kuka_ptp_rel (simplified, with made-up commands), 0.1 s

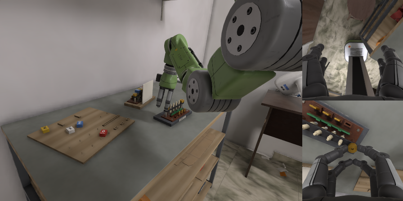R joints 72 -17 49 79 133 139 -29, 227 -550 75, 12 -1 -99, 6 100 0, 17, tips 19 -16 146, 18 16 146, -18 7 143, -18 -7 143. L joints -18 -22 84 56 105 165 -148, 452 79 191, 0 0 -100, 0 -100 0, 126, tips 18 74 147, 18 -74 147, -18 -74 147, -18 74 147. Torso joints 805. Base. Camera 190 102 357, 13 -92 -37, -99 -16 6

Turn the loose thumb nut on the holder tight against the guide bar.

R: PTP_REL {A1 0.08, A2 -0.79, A3 2.66, A4 -2.73, A5 -0.68, A6 1.07, A7 -10.98}
R: GRIP(18.0)
R: SET_ring({ring_x 0.0, ring_y -1.2, ring_z -0.9})
